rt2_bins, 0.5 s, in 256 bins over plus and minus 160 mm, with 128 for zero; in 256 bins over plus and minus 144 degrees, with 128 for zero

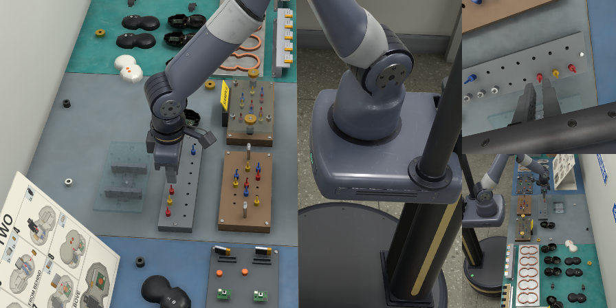R 475 160 885, 1 0 -100, 2 100 0, 12. Base. Camera 313 1020 1902, 3 -67 -74, -100 -5 0

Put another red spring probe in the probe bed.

0 133 128 118 128 128 128 226 128 128 128
